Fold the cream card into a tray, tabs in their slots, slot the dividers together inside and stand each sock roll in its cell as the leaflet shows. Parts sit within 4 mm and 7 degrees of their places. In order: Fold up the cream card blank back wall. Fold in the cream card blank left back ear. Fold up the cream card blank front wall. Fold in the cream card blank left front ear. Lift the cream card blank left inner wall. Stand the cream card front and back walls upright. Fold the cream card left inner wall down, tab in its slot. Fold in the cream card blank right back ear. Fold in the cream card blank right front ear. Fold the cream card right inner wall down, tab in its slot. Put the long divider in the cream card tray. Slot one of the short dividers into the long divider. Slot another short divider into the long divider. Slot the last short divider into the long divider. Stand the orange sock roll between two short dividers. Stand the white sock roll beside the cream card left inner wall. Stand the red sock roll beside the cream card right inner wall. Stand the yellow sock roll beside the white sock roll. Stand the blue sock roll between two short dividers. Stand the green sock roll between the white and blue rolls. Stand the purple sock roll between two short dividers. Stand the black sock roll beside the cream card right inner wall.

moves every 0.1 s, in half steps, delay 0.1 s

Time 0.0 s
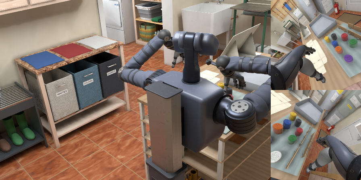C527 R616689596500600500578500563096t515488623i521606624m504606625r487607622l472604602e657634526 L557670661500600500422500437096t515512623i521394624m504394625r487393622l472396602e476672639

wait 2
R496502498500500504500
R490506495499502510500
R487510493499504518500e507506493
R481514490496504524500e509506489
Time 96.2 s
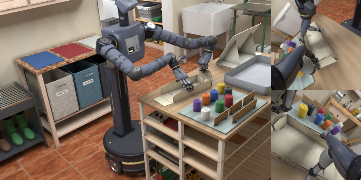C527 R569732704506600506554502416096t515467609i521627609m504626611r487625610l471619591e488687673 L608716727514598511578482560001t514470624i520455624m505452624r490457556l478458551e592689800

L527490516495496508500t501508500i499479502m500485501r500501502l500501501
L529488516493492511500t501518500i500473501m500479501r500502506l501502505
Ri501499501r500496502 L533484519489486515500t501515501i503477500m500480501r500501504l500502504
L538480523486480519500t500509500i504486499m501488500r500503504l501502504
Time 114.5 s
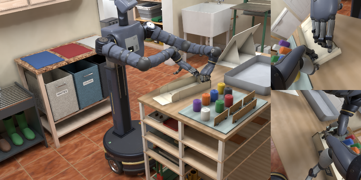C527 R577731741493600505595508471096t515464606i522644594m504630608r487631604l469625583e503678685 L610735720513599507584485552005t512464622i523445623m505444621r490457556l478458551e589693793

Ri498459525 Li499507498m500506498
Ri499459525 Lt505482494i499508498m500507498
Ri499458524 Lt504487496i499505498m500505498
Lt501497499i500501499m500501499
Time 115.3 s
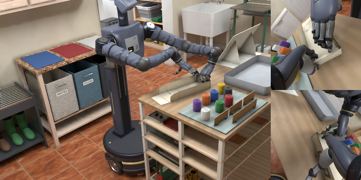C527 R577731741494600505595507470096t515464606i522641597m504630608r487631604l469625583e503678685 L610734720513599507584485552009t512467623i523443624m506442622r490457556l478458551e589693792

R493544491 Li500497500
Ri498459523
L506504498
Lt501502501i500497501m500497501r500501502l500501501
R497538492 Lt502503501i501495501m500495502r500502507l501502505
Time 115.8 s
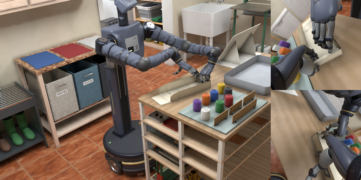C527 R577731741494600505595507470096t515464606i522641597m504630608r487631604l469625583e503678685 L609734720513599507584486552016t512470622i523439623m506439622r490457556l478459551e589693792

R504522494 Lt502503502i501495502m500495503r500502506l500501504
R514502497 Li501496501m501496502r500501503
R520484502 Lt501501501r500500502l500500502
R518472505 Li500499500r500500502
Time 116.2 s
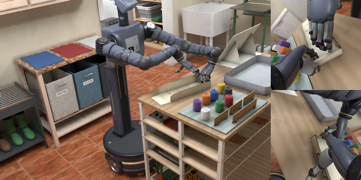C527 R580727740490599505595511469096t515464606i521630607m504630608r487631604l469625583e504676686 L610735720512599507584486552025t514473624i524434625m506434625r490459562l478460556e589693793

R505464508i500475510 L500496500
R496458498501502512500i500499501e509472507 L498488500r500500502l500500502
R486456477498508502500i501522491e495470482 L498478500r500500502
R478462450497514494500i501525489e481474458 L500466500
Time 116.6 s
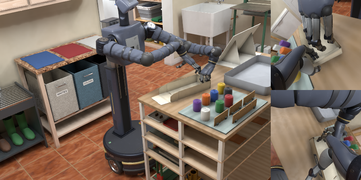C527 R581718739483598506593518467096t515464606i520612617m504630608r487631604l469625583e507669688 L610733720512599507584486552026t515474624i524433625m507433625r490459565l478460558e589692793

R466478425493520487500i501518491 L500452498l501500501
R457488408489526483500i500508495 L496444498l501501501
R454494404490528481500 L482446497500500504500
R454494404490528481500 L464456497497498508500
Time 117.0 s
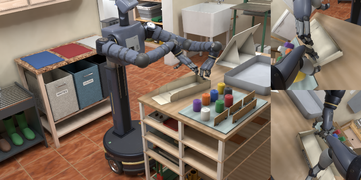C527 R574715724494600502588506452096t515464606i521629607m504630608r487631604l469625583e500668678 L610723719512599507584486552026t515474624i524433625m507433625r490459566l479461559e591689792

R456496404490528481500e439500439 L442478495493496511500
R455496406490528481500e440494445 L428498494491496513500
R457496408490526481500 L432504492491496513500
R459494412489524483500 L448504494493498509500
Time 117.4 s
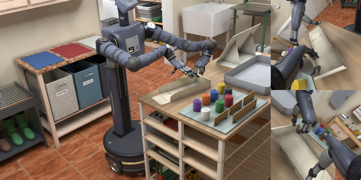C527 R565713704508599494576490436096t515464606i521630607m504630608r487631604l469625583e487668665 L597719718504600502584496554026t515474624i524433625m507433625r490459566l479461560e590692795

R466496427491520487500 L472502496498498506500
R476498448495516490500
R490500475
R498502494498502500500
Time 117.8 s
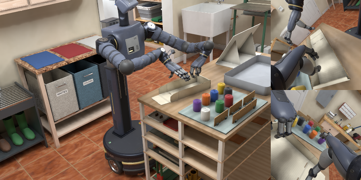C527 R559713689517598488565480427096t515464606i521630607m504630608r487631604l469625583e476669657 L592719717500600500583499556026t515474624i524433625m507433625r490459566l479461560e589695797

R500500500
hold
hold
R500500500t500503503i499496504m500489504r500496502
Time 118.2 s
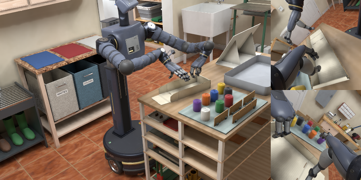C527 R559713689516598487565479427096t515464606i521630607m504630608r487631604l469625583e476669657 L592719717500600500583500556026t515474624i524433625m507433625r490459566l479461560e589695797

Rt502510509i497488511m500453505r499471510l500491509
Rt502517513i495484513m501424485r500426498l505450522
Rt498519513i495480513m502430466r502418470l509420501
Rt499515509m501459462r504442453l509427468
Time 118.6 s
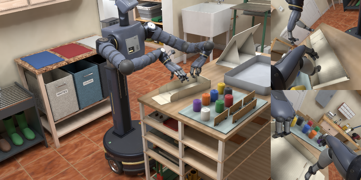C527 R559713689516598487565479427096t517476617i517618618m505568606r486578612l472596603e476669657 L592719717500600500583500556026t515474624i524433625m507433625r490459566l479461560e589695797

Rl506462459
Rm501497492l502492472
Rm500500498r500500496l500500491
Rm500500499r500500498l500500496
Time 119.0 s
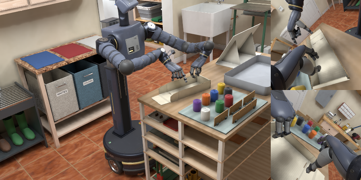C527 R559713689516598487565479427072t515487623i515606623m506544575r490540568l479539562e476669657 L592719717500600500583500556026t515474624i524433625m507433625r490459566l479461560e589695797

R498502498t499512502i500486502 L498506502500502500500t500507500i500492500m500492500
R493508491496500498500t500517500i500482498r500500499 L494520503500508500500t500516500i500484500m500484500
R487512487494500496500t500515499i500484496 L492534503498510500500t500518500i500482500m500482500
R485512487494500496500t500510494i500487486 L494542502498508500500
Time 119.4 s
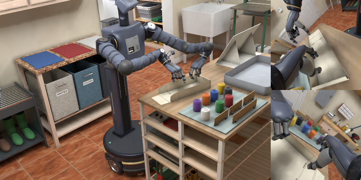C527 R558714688517597485565477427051t515501624i515590624m506544574r490540566l478539560e475669657 L591722718500600500585500553046t515483625i524422625m507422625r490459566l479461560e588696797

R485512487494500496500t500510487i501488485e483498491 L496546502500506500500
R485512485494500496500t500511485i501490489 L498552502
R483514483494500496500t501510488i501497495 L500550500
R482518480494498496500t500505494i500499499 L500540500
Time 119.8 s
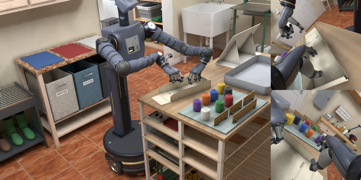C527 R555716685521596481564472428030t516514610i516576608m506543574r490540566l478539560e472670655 L590732718500600500587500550064t515492624i524414625m507414625r490459566l479461560e586699798

R478520476492498495500t499500500i500498499 L500530500
R478520476490500495500t500501499i500499500 L498524500
R480520478490500495500 L498522500
R482522480492500495500 L500518500
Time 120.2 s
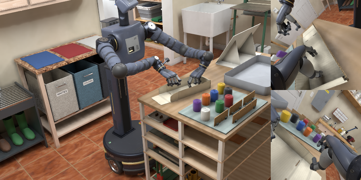C527 R551720680524594476563466431027t516517607i516575607m506543574r490540566l478539560e466672653 L590739718500600500587500550064t515493624i524414625m507414625r490459566l479461560e585702798

R481526484494500496500 L502516500
R483528487494500496500e480510494 L500516500
R485528487494500496500e484510497 L500522500
R489530485496500496500e482512497 L502528500m499499501
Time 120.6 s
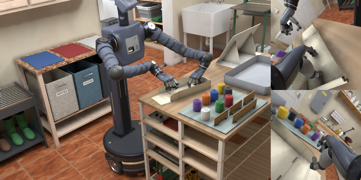C527 R547725677527592471562460433026t516518606i516575608m506543574r490540566l478539560e461675652 L590740718500600499587500550064t515493624i524414625m507414625r490459566l479461560e584703798

R491532487496500498500 L502534500
R495530492 L502542502
R498526496 L502544502m499498501
R502526496 L504546502i499498500
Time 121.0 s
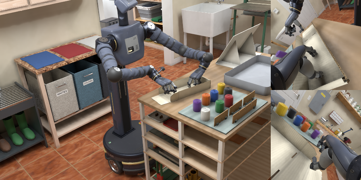C527 R544731675529590469562457434026t516518606i516575608m506543574r490540566l478539560e458678652 L590740718500600498587500550064t515494624i524415625m507415625r490459566l479461560e584703798

R504526496 Lt500497500m499497501
R506526498 Li499497501m498496501
R504524502 Lt500497501
R497516510 Lt500496501m498496502
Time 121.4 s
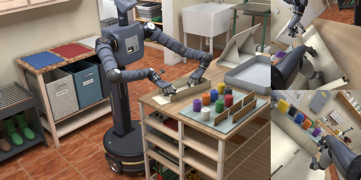C527 R543736675529590469562457434026t516518606i516575608m506543574r490540566l478539560e458681653 L590740718500600498587500549065t515494624i524415625m506415625r490459566l479461560e584703798

R492506521e508502503 Li499497501m499496501
R491504535
R498502548 Lm500496501
R510502555 Li499496500
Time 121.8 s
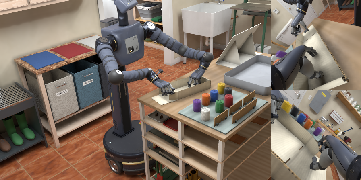C527 R541736683529590469561457434026t516518606i516576608m506543574r490540566l478539560e461684655 L590740718500600499587501549064t515494624i524414626m505414625r490459566l479461560e584703798

R526502550 Lt500496501
R541502541e554512528
R552504530e552506526 Lt499496501
R557504517e544502524 Lm501496501
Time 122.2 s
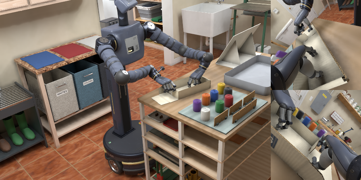C527 R546736692529590469561457434026t516518606i516576608m506543574r490540566l478539560e469687659 L590740718500600499587500549064t515493625i524414626m506414625r490459566l479461560e584703798

R556504505i500499499 Lt499498500i499497500m501498501
R549504492 Lt500494500i499502500m501503500r500500499l500500499
R539506485 Lt500488500i499506500m500506500r500500497l500500498
R527506484 Lt500484499i499507500m500508499l501500497
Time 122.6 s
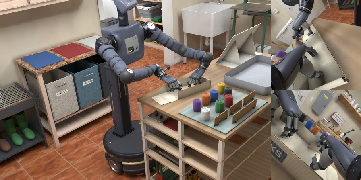C527 R556736693529590469561457434025t516518606i516575607m506543574r490540566l478539560e476687663 L590740718501600499587500549064t516494625i524415625m506414625r490459566l479461559e584703798

R519504488 Lt500487499i499505500m500505499r500500497
R515504491i500500501 Lt500489500i499503500m500503500r500500497l501499497
R508504497 Lt500491500i499503501m500497501
R498498506 Lt500493501i499502501r500500497l500500498
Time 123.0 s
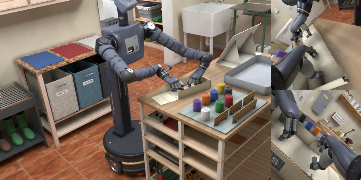C527 R558736692529590469561457434025t516518606i516574607m506543574r490540566l478539560e477687664 L590740718501600499587500550062t516494624i525414625m506419624r490460562l479461556e584703798

R489488515e502492498 Lt500495501m500496501r500499498l500499498
R485476517i500501500 Lt500496500i499501500l500499499
R489474513 Lr499499501l500500501
R498486506 Lt499497500i499500500m500496500r499500502l500500502
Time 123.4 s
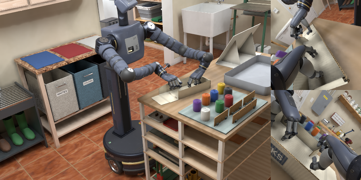C527 R555732695529590469562457434026t516518606i516575608m506543574r490540566l478539560e477685663 L590740718501600499587500550063t516494624i525415625m506418625r491459559l479460554e584703797

Lr500500503l500501503
hold
Lr500500502
Ll500500501
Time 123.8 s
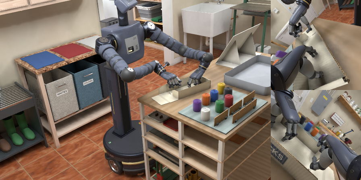C527 R554730696529590469561457434026t516518606i516575608m506543574r490540566l478539560e478685663 L590740718501600499587500550064t516494624i525415625m506417624r490459562l479461557e584703797

Lr500501501
R510506495 Lt499497501r500501501l500500501
R512508495
R510508495 Lr500500501
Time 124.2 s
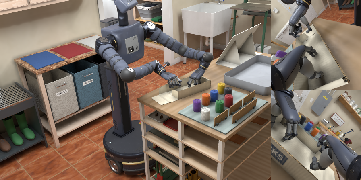C527 R555731696529590469562457434026t516518606i516575608m506543574r490540566l478539560e478685663 L590740718501600499587500550064t516494624i525415625m506416624r490460564l478461558e584703797

Li499499501
Ll501500501
hold
R504502496
R492480501504498504500
R479456508507494509500e490472481
